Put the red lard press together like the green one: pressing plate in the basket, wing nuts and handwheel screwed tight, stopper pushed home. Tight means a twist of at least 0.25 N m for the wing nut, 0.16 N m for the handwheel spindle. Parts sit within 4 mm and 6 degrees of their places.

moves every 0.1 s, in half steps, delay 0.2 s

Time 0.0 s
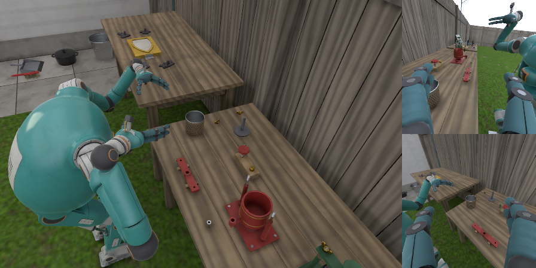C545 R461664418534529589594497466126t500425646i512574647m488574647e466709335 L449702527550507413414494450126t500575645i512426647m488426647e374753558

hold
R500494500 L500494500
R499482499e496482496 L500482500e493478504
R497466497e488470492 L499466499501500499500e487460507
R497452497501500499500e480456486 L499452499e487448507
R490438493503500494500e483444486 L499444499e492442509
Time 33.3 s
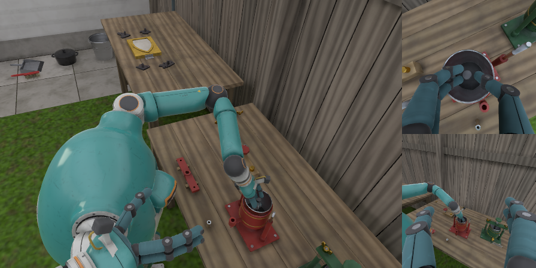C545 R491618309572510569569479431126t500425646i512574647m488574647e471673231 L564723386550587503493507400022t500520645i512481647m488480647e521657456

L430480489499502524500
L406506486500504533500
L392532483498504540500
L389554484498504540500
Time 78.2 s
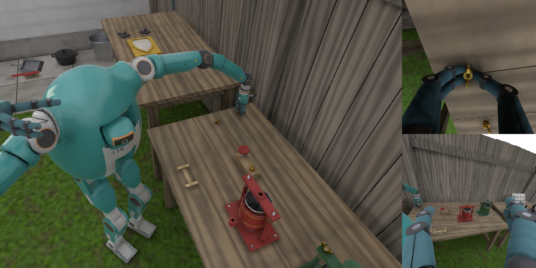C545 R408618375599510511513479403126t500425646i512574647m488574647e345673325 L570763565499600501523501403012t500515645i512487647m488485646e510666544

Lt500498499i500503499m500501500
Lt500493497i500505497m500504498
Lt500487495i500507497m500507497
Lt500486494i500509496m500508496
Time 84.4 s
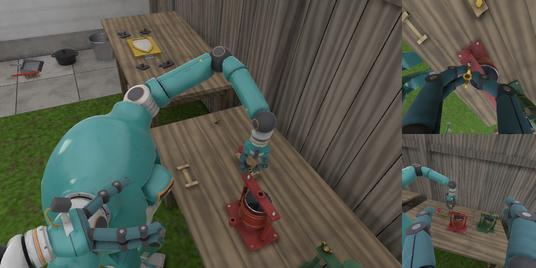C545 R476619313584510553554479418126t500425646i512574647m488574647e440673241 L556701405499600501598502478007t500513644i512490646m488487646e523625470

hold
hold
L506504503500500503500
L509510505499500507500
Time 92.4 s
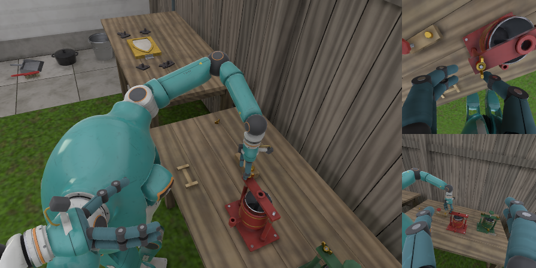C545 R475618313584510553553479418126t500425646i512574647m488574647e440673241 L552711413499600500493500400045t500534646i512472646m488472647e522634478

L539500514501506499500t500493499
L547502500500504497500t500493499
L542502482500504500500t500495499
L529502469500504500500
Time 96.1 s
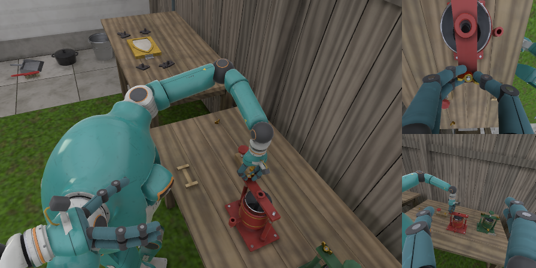C545 R475618313584510553553479418126t500425646i512574647m488574647e440673241 L556712404499600500401499483013t500516644i512488646m488485646e526639471

L496500502499592501500e499502504
L496500502499586501500
L499500501499556499500t500499500i500499500m500501500
L499498501t500497499i500503499m500503499
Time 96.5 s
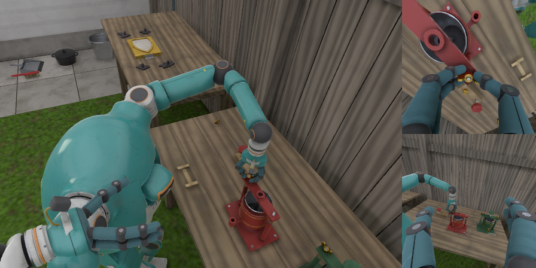C545 R476618313584510553553479418126t500425646i512574647m488574647e440673241 L555713405499600500408498539014t500517644i512486646m488485646e527640472

L500498500500508500500
Lt500497499
hold
hold
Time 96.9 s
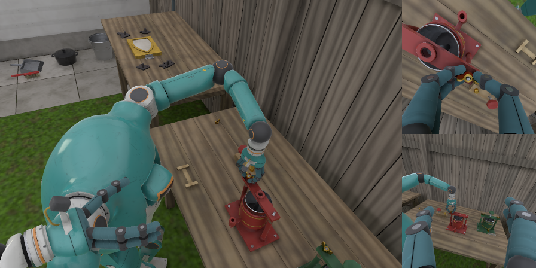C545 R475618313584510553553479418126t500425646i512574647m488574647e440673241 L555713405499600500419499559013t500516644i512487645m488485646e526640472

hold
L500498500t500498499i500499500m500502499
L500494500t500503500i500494501m500497500
Lt500508501i500489501m500492500
L500490500t500510501i500488501m500491500
L500482500t500511502m500489501
L499470501499504499500t500512501m500487501
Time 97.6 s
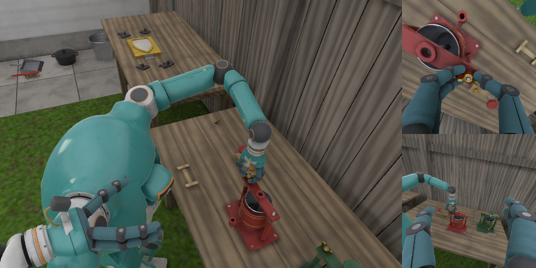C545 R476618313585510553553479418126t500425646i512574647m488574647e440673241 L555712405499600500419499559018t500518644i512481646m488484646e526640472

L498448514497496492500t500513501m500486501
L493442534495484485500t500509500m500490500
L486466561492466476500t500501500m500499500
L484488584489448468500t500497500m500503500
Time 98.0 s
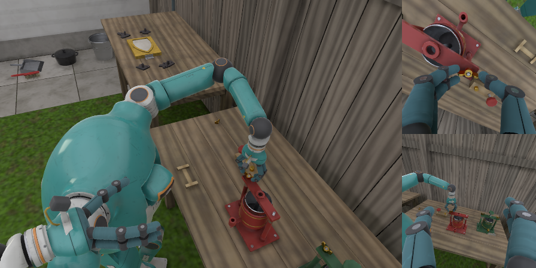C545 R475618313585510553553479418126t500425646i512574647m488574647e440673241 L555706406501600499418502557037t500528645i512475646m488474647e525637474

L482502598488438466500t500495500m500505500
L479510604486436471500e408496589
L479518607486434474500e407498575
L481524608487430476500
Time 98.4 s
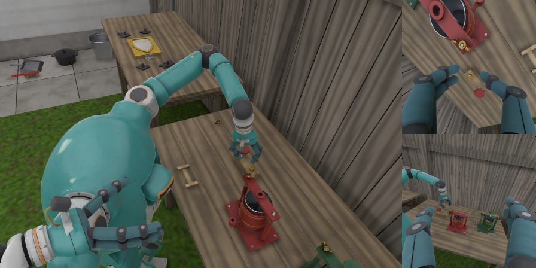C545 R476618313584510553553479418126t500425646i512574647m488574647e440673241 L553702422524597496406524525037t500528645i512475646m488473647e511634493

L481530611485428481500
L481534614485428483500
L481536614485430486500
L481538614485430486500
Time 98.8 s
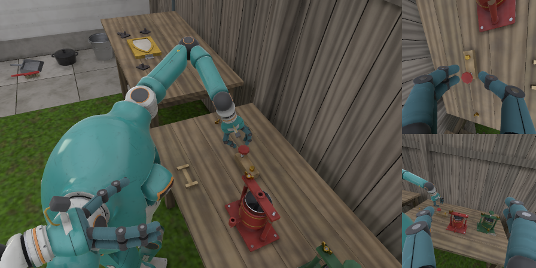C545 R476618313584510553553479418126t500425646i512574647m488574647e440673241 L549708449542591504415541468034t500526645i512475646m488475646e486635510

L482540615485428483500
L482542615485428481500
L481544617487430479500
L481544617484432479500
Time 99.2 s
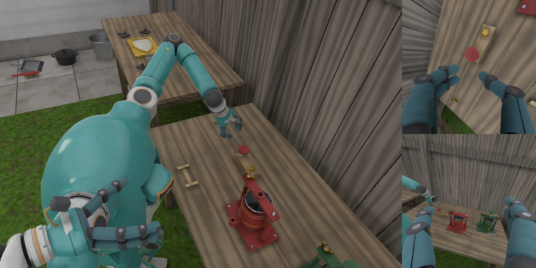C545 R475618313584510553553479418126t500425646i512574647m488574647e440673241 L546715471546587516443543430034t500526645i512475646m488475646e475635514

L482546615478432485500
L484548617474432492500
L485548612469434501500
L486548608465436508500
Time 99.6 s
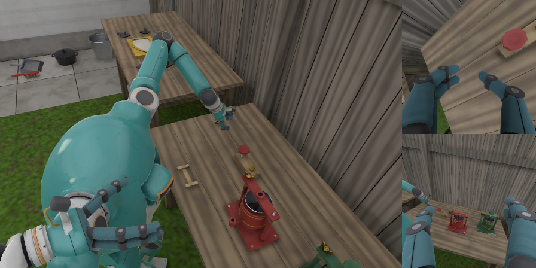C545 R475618313584510553553479418126t500425646i512574647m488574647e440673241 L542726500544585530498534406034t500526645i512475646m488475646e465634516

L487548601464438515500
L489548597461440521500
L490548589461444524500
L490548584464448524500
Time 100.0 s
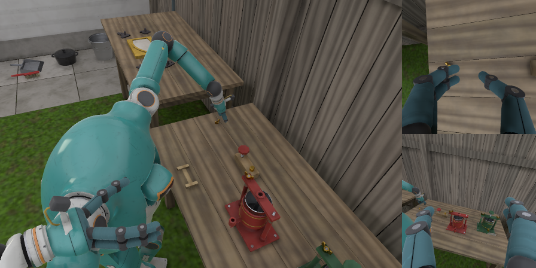C545 R475618313584510553553479418126t500425646i512574647m488574647e440673241 L539736520526593525537515408034t500526645i512475646m488475646e466635516

L494548568471456519500e569542491
L496546551478466515500e568546489
L502536530487480507500
L496536510
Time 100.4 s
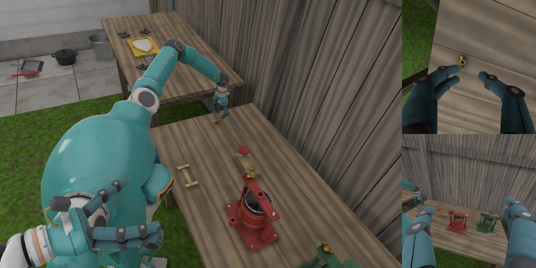C545 R475618313584510553553479418126t500425646i512574647m488574647e439673241 L536747538502600506568502426034t500526645i512475646m488475646e478643515

L502510504
hold
hold
hold
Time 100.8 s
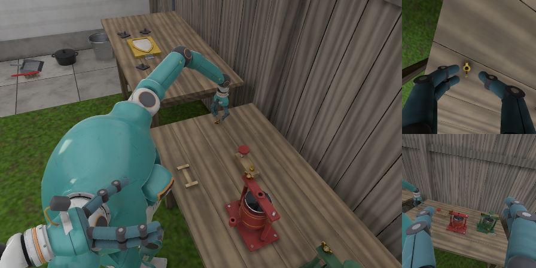C545 R475618313585510553553479418126t500425646i512574647m488574647e440673241 L536753541499600500574501432034t500526645i512475646m488475646e485648514

hold
hold
hold
L497512500t500498500i500501500m500501500
L494524497t500493498i500505499m500505499
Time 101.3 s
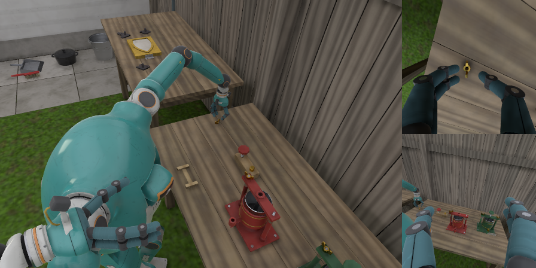C545 R475618313585510553553479418126t500425646i512574647m488574647e440673241 L536753541499600500574501432034t500526645i512475646m488475646e485648514

L494534497t500497500i500502500m500502500
L496538499t500491497i500507498m500507498
L497536500t500503501i500499501m500499501
L500526500
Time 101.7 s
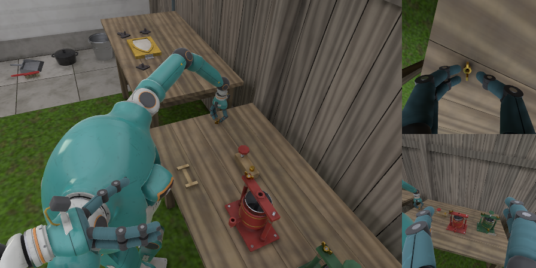C545 R475618313584510553553479418126t500425646i512574647m488574647e440673241 L535758541499600500574501432027t500522645i512477646m488478646e486650514

L500514500
Lm500498500
L500500500
hold
